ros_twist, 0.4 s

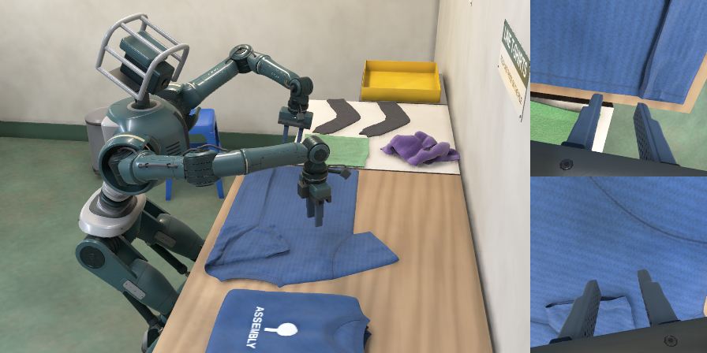R 577 -245 903, 0 2 -100, 50 -87 -2, 41. L 451 232 907, -17 -1 -99, -99 0 17, 35. Base. Camera 716 -1807 1836, -15 88 -46, 99 16 -2

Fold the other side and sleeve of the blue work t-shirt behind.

right_twist: {linear: {x: 0.000, y: 0.000, z: 0.000}, angular: {x: 0.00, y: 0.00, z: 0.00}}
right_gripper: {position: 0.041}
left_twist: {linear: {x: 0.000, y: 0.000, z: 0.000}, angular: {x: 0.00, y: 0.00, z: 0.00}}
left_gripper: {position: 0.035}
cmd_vel: {linear: {x: 0.162, y: -0.036}, angular: {z: 0.411}}
